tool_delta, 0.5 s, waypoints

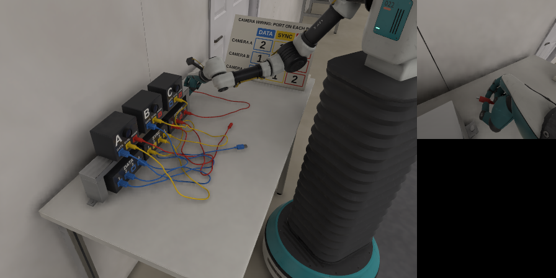R -102 691 1214, -49 86 -13, -25 1 97, 2, tips 18 34 106, 19 57 108, 6 44 64, -10 42 57, -22 42 52. Base. Camera 722, 0 62 79, 100 -1 0

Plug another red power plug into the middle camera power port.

R470428420516489511499t501509496i501491495m500501500r500500500l500500500 B500500500
